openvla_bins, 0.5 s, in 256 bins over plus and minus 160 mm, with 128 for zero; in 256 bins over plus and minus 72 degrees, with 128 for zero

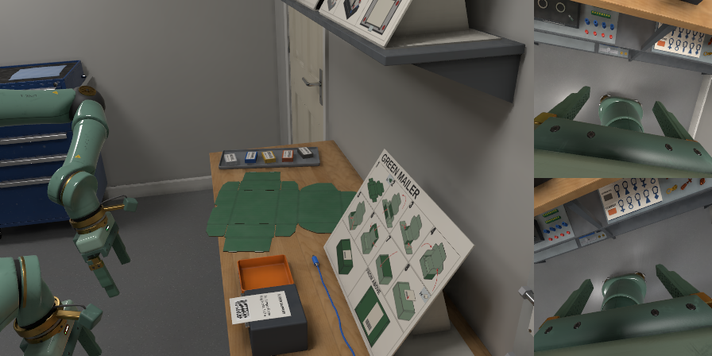R -293 323 793, 29 83 47, 7 47 -88, 110. L -312 201 1038, 30 87 39, 7 39 -92, 110. Base. Camera 735, -5 -90 -44

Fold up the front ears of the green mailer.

128 128 128 128 128 128 255 128 128 128 128 128 128 255 134 155 127
